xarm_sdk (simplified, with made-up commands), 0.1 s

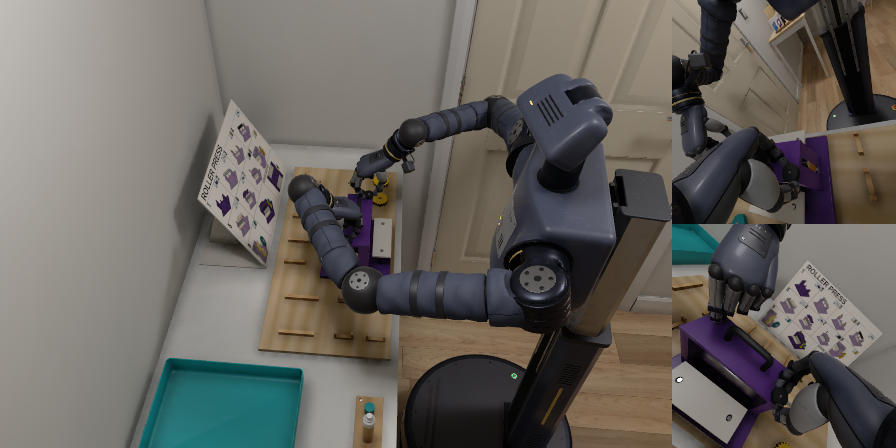R 452 -261 963, 0 0 -100, 98 21 0, 19, tips 13 30 124, 25 65 125, 6 65 125, -9 40 61, -21 40 55. L 483 -88 965, 0 -1 -100, 81 59 0, 14, tips 18 -26 125, 15 -67 126, 7 -44 66, -9 -41 58, -22 -39 53. Base. Camera 294 947 2147, 14 -67 -73, -98 -20 0
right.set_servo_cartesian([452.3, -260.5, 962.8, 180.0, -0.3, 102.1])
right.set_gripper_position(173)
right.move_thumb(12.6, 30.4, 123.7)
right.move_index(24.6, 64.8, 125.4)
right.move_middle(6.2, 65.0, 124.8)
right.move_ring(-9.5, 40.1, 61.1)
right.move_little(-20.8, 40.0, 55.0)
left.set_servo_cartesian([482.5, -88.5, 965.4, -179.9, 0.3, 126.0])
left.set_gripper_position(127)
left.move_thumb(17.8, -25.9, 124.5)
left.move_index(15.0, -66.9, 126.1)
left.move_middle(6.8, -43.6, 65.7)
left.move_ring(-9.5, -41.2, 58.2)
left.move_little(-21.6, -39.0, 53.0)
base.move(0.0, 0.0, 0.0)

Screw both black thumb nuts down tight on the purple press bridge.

right.set_servo_cartesian([452.9, -261.3, 963.6, 180.0, -0.2, 90.5])
right.set_gripper_position(168)
right.move_thumb(13.6, 29.3, 123.7)
right.move_middle(6.2, 65.4, 124.8)
right.move_ring(-9.5, 40.1, 62.5)
right.move_little(-20.4, 39.6, 55.6)
left.set_servo_cartesian([482.8, -87.4, 965.0, -179.9, 0.2, 145.6])
left.set_gripper_position(174)
left.move_thumb(17.2, -22.9, 124.6)
left.move_index(15.0, -71.5, 125.1)
left.move_middle(6.8, -43.6, 69.2)
left.move_ring(-9.5, -39.7, 60.6)
left.move_little(-20.5, -39.0, 55.0)
base.move(-0.1, 0.0, 0.0)
